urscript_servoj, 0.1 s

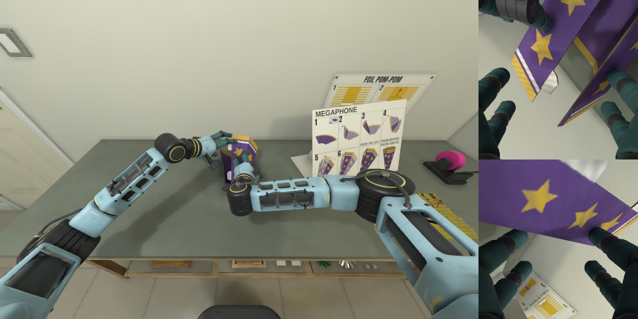R joints 76 19 -101 104 4 -93 65, 574 -37 93, 93 -15 -34, 36 57 74, 55, tips 19 -36 131, 19 36 131, -19 35 131, -19 -35 131. L joints 45 34 -43 100 55 -52 -20, 617 60 130, 62 -59 -52, -11 59 -80, 90, tips 18 53 131, 19 -53 131, -19 -53 131, -19 53 131. Torso joints 578. Base. Head 0 43. Camera 137 1 523, 73 0 -68, 0 -100 0
servoj([1.3278, 0.3304, -1.7611, 1.8135, 0.0669, -1.6229, 1.1371]) # right
rq_move(130) # right
set_thumb([0.019, -0.036, 0.131]) # right
set_index([0.019, 0.036, 0.131]) # right
set_middle([-0.019, 0.035, 0.131]) # right
set_ring([-0.019, -0.035, 0.131]) # right
servoj([0.7886, 0.5959, -0.7448, 1.7497, 0.9526, -0.9041, -0.3412]) # left
rq_move(50) # left
set_thumb([0.018, 0.053, 0.131]) # left
set_index([0.019, -0.053, 0.131]) # left
set_middle([-0.019, -0.053, 0.131]) # left
set_ring([-0.019, 0.053, 0.131]) # left
set_torso([0.578])
set_base([0.000, 0.000, 0.0000])
set_head([0.0004, 0.7502])

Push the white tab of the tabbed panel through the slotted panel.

servoj([1.3336, 0.3389, -1.7578, 1.8177, 0.0853, -1.6025, 1.1158]) # right
rq_move(128) # right
set_index([0.019, 0.035, 0.132]) # right
set_middle([-0.019, 0.037, 0.131]) # right
set_ring([-0.019, -0.037, 0.131]) # right
servoj([0.8489, 0.5559, -0.7620, 1.6859, 1.0187, -0.9672, -0.3795]) # left
set_thumb([0.018, 0.052, 0.131]) # left
set_base([0.000, 0.000, 0.0004])
